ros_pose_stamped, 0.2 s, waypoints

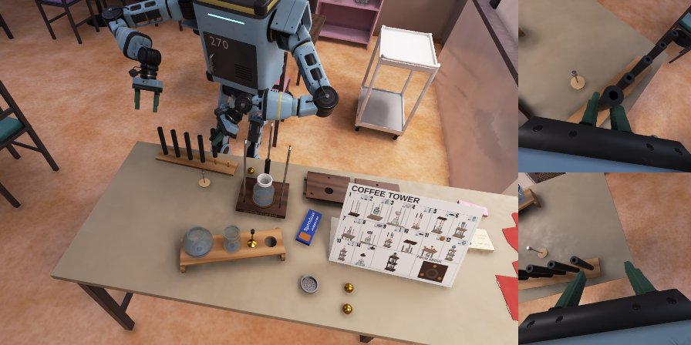R 456 -198 215, 55 15 -82, 26 -96 0, 70. L 432 119 154, 49 -43 -76, -66 -75 0, 20. Base. Camera 1191 670 993, -61 -27 -74, -45 89 5
right_pose: {position: {x: 0.4561, y: -0.1981, z: 0.2154}, orientation: {x: -0.945, y: -0.126, z: -0.298, w: 0.041}}
right_gripper: {position: 0.0696}
left_pose: {position: {x: 0.4322, y: 0.1189, z: 0.1543}, orientation: {x: 0.878, y: -0.333, z: 0.323, w: 0.122}}
left_gripper: {position: 0.0196}
base: {forward: 0.0000, left: 0.0000, turn_left: 0.000}

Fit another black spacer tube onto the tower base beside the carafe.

right_pose: {position: {x: 0.4560, y: -0.1980, z: 0.2152}, orientation: {x: -0.945, y: -0.126, z: -0.299, w: 0.041}}
left_pose: {position: {x: 0.4360, y: 0.1287, z: 0.1663}, orientation: {x: 0.878, y: -0.330, z: 0.326, w: 0.118}}
left_gripper: {position: 0.0098}
base: {forward: -0.0001, left: 0.0001, turn_left: 0.000}
